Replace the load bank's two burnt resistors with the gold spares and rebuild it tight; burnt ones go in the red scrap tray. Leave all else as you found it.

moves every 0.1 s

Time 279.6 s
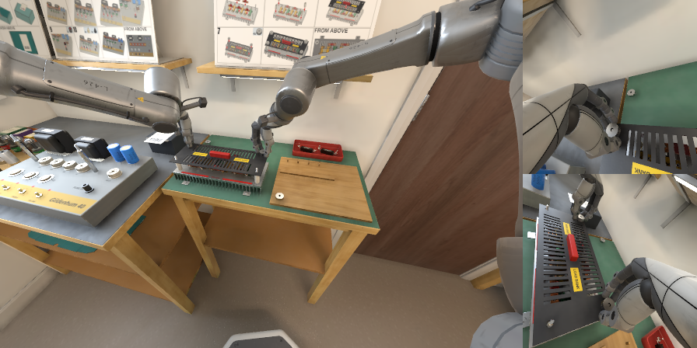C542 R502583372501600500441500580021t516532634i526569636m507570636r489543571e589500317 L435582388500600500545500411021t515468634i526430636m506431636r489457571e391501297 E495541

R502500500t500499500i500494500m499500500 L502498499500485501500t501495500m500505500
Rt500502499i499497499m500498499 Lt500496499i499503500m500503499
Rt501509498i499494498m500495498r500500498 L499499498t501490497i500508499m500506497r500499498
R501500499500503500500t502516495i498493497m500492497r500500497 L500500499500504500500t501491497r500500497
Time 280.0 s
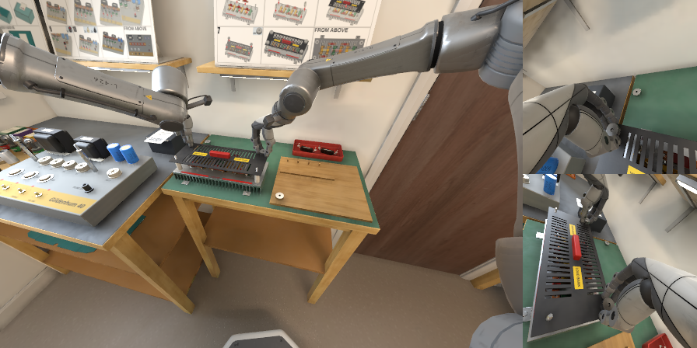C542 R502583372500600500438500579018t516533634i526567636m507569635r489544570e592503318 L435582388500600500550500414018t516466634i526432636m506432636r489456570e395500299 E495541

R501500499500515500500t501515496r500500497e482483498 L501499499500523500500t501490496m500506497r500500497
R500499498500530500500t501511497i499494498m499495498r500500497 L500499498499544500500t501489496r500500497
R499499498500541500500t501511497i499493498m499494498r500500497 L499499498500554499500t501489497r500500497e469512483
R499499499500547500500t501511497r500500497 L499499498500552499500t501488497i499506498m500507497r500500497
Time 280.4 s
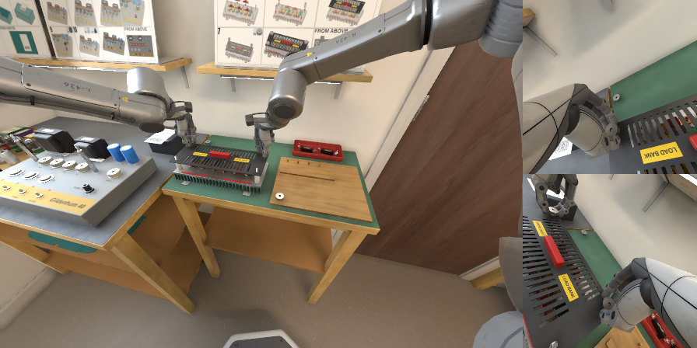C541 R502583372499600499470500595018t516534634i526567635m506569635r489544567e582493315 L435583388499600499502499400018t516466634i526432636m506432635r489456566e386503294 E495541

R500499499500550499500t501513496i499492497r500500497e440480498 L500498499501545499500t501487497i498507498m500508497r500499497
R500499499500551499500t501514495i498491497m500492497r500501497 L500499499500540499500t501485495i498508497m500509496r500499497
R500499499500552499500t501515495r500501497 L500498499500537500500t501485495r500499497
R500499499500552499500t501515495r500501497 L501499500500538500500t501485495
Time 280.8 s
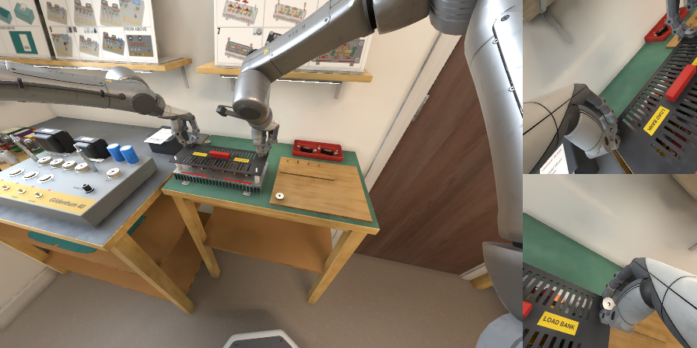C541 R502583373499600500548501587017t516534634i526567635m506569635r489545562e559487315 L435583388499600500441500420017t516466634i526432635m507432635r489455562e381508292 E495541

R500499499500551499500t501515495r500501498e450511506 L501499500500542500500t501485495r500499498
R500499498500551499500t501515495 L501498499500547499500t501484495i499507498m500508497
R501499498500550499500t501515495r500502499 L501498499499552500500t501484495r500498499e518541534
R501499498500546500500t500511497i499493498m500494498r500501499 L501498499499552500500t501488497i499505499m500506498r500499500
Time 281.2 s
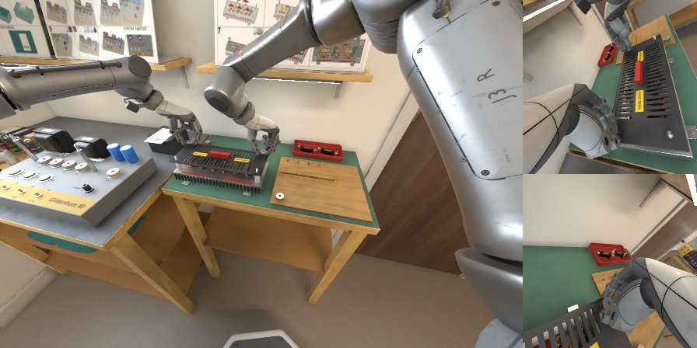C542 R502583373500600501591500541017t516535633i526568635m506569635r489546561e542493317 L435583388499600501406500465017t516465634i526431635m507432635r489454560e381523300 E495541

R501498498500530500500t500504499i500497499m500498499r500499500 L502497499499536499500t500496499i499502499m500502499r500501500
R501497498500509500500t500499500i499500500m499500500 L502496498499512499500t500501500i499500500m500500499
R501497497500482500500i499501500m500500499 L501496497499480501500m500499500e492489490
R501496497500461500500t500499500i499501500 L501496497500457501500t500501500i500499500m500499500e479474474
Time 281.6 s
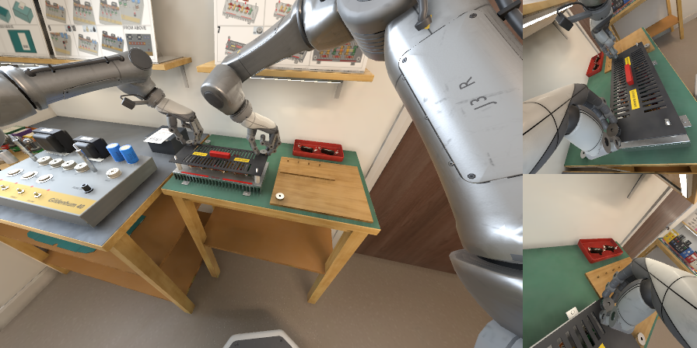C542 R502583372500600500595500533021t516533634i526570636m506571635r489545561e539495318 L435582388500600500403500476021t516468634i525430636m507431635r489455560e384527304 E495541

R501496497500450500500t500499500m500501500 L501496497500447501500m500499500e481466470
R501498498500448500500t500497500i500502499m500503500 L501498497500449500500t500503500i500498500m500497500e493462475
R502500500500447501500 L502500499501455500500i500498499m500498499
R502500500500447501500e547494497 L502500499501460500500i500499500
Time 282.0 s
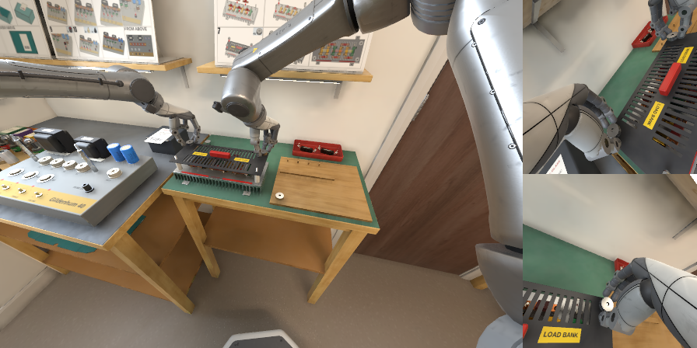C541 R502582373500600500550500587026t515530634i526572635m506573635r489545561e553487315 L435582389500600500439500420026t515470634i525428635m507428635r489455560e380511294 E495541

R501499499500447501500i500501500r500500501 L502499498501462500500t500501500m500499500r500501504
R501499498500448500500t500499500r500499505 L502499497501462500500t500501500r500501506e515478499
R502500498500448501500r500499506 L502500498500458501500i500499500r500500507e510495505
R502500499500450501500t500500501m500499501r500499509 L501501500500452501500t500499500i500501500r500501507
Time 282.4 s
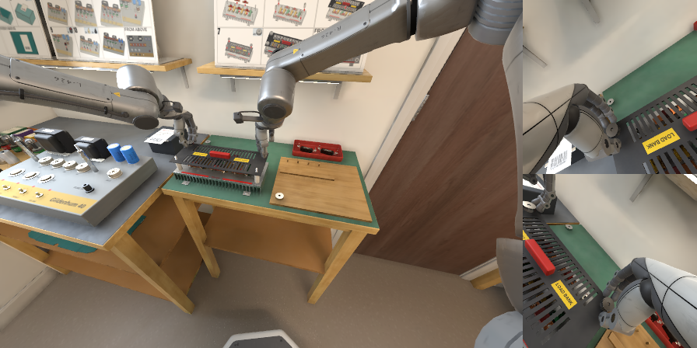C541 R502582372501600499480501598027t515530634i526573635m506573635r489544566e574490315 L435582388500600499492499400028t515471634i526427635m507427635r489456567e385501292 E495541

R501501500500453501500t500503501i500496501m500496501 L501501501501446501500t501496500i500505500m500504500
R502500501501460502500m500495500 L502501500501447501500e537492524
R502500500501475502500t501505500i500495500m500494500 L502499499501465501500t501496500i500505500m500504500r500500501
R502499499t500503500i500494500m500500499 L501498498500485502500t500501500i500499500m500501500
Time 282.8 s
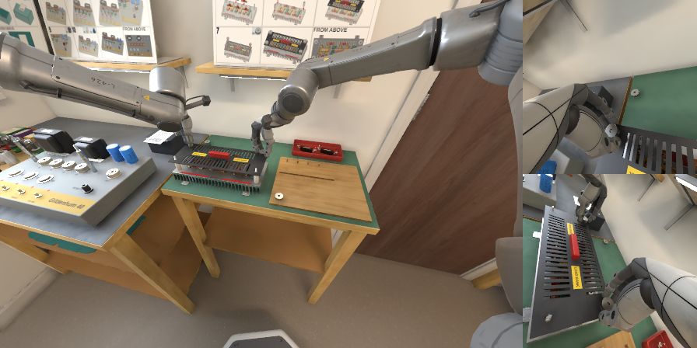C542 R501583372500600499439501579020t515532635i526569636m506569636r489544571e590502317 L435582388500600500550500413021t516468634i526432636m507429636r489457571e394499298 E495541

Rt500504499i500496499m500498499 L499499497500497501500t500495499i499503499m500503499
Rt501510497i499493498m500495498r500500498 Lt501489497i499507498m500506498r500500497
Rt501516495i498492497m500492497r500500497 Lt501484495i499510497m500508497
R500499498500501500500t501514495r500500497 L500499499500504500500t501483494i498511496m499509496r500500497
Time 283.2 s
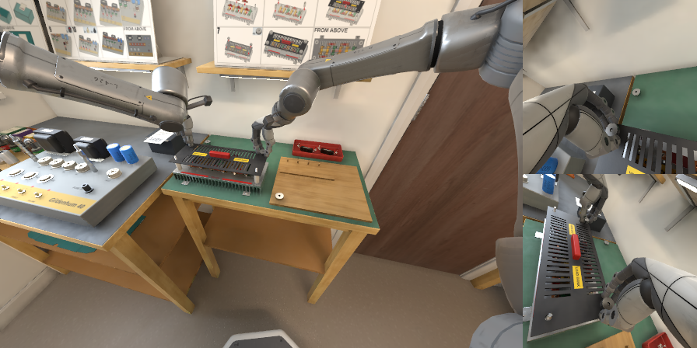C542 R502583372500600500439500579018t516534634i526568636m506569635r489544570e592503317 L435582388500600500550500414018t516466634i526432635m507430635r489457569e396499299 E495541

R500499498500513500500t501515495i498492497m500492497r500500497 L500499499499523500500t501481494m499510496r500500497
R499499498500528500500t501515495r500500497e467471494 L499499498499544500500t501481494i498511497r500500497e470511485
R499499498501539500500t501516495i498491497r500500497 L497499497500553500500t501481493i499509497r500500497
R499498498501544499500t501515495r500500497 L497499498501552499500t501481493i499510497r500499497
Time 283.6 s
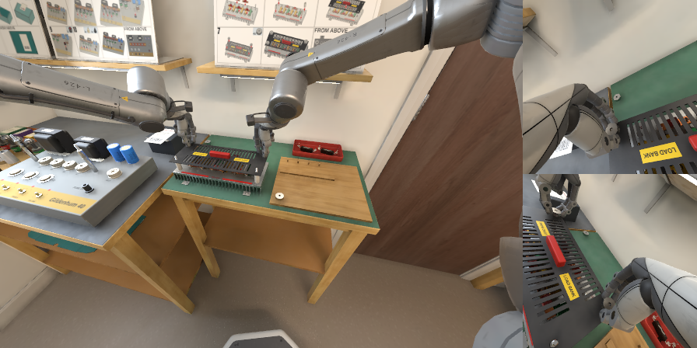C541 R502583372499600499467500595017t516535634i526567635m507570635r489544566e582493315 L435582388499600499503499400017t516464633i526431635m506431635r489457565e386502293 E495541

R500499499500547499500t501517495i498491498m500489496r500501497e444479497 L499499499501546499500t501482494i498512496r500499497
R501499499500548499500t501519494i498490497m499488495r500501497 L500499500501541499500t500483494i497513496r500499497
R501498499500549499500t502521493i498489497m499487495r500501497 L501499500500538500500t500483494r500499498
R502499499500549499500t501520493r500501498 L501499500500538500500t500482494
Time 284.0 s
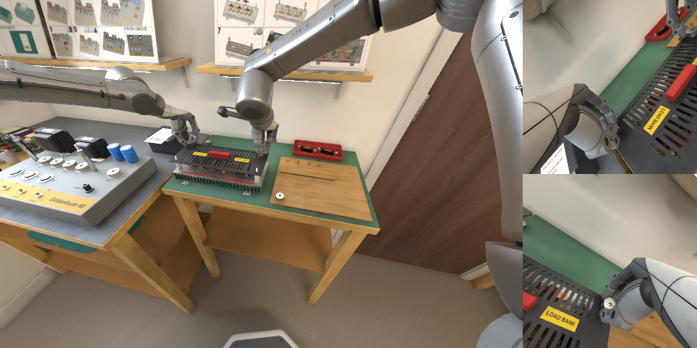C541 R501583373499600500541500591016t516536634i526565635m507571636r489545561e561487314 L435583388499600500441500419017t516465633i525431635m506433634r489455561e381507292 E495541

R503499498500549499500t501519493i498491497m500485494e451508505 L501499500499542500500t500482494m501507497r500498499
R503499498500549499500t501520493r499502499 L502498499499547499500t500482494
R502499497499549499500t501520493 L503498498499552499500t500482494i498515495m500504498e517542534
R503499496499546499500t501515495i499495498m499489495 L503498497500552499500t500486496i499512497m500502499
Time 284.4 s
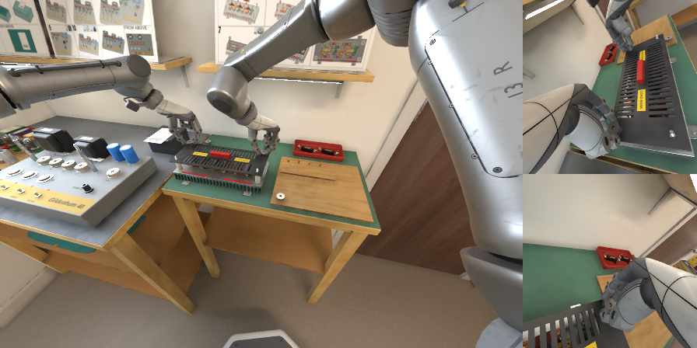C542 R502583373500600501590500544015t516536634i526564635m508571636r488547560e544491315 L435583389500600500404500473015t516464633i525429636m506436633r489453561e382523300 E495541

R503498495499530500500t500505499i500499500m499496499r501499500 L504497496500537500500t500496499i500505499m501500500
R502498495499509500500t500499500i500501500m499500500r501499501 L503496495500512500500t500501500i500499500m500499500
R502497494499484500500i500502500m500501500 L502496495500481501500m500498501e492489491
R501497495500464500500t500500499 L501496496499457501500t500499499i500498500e480473473
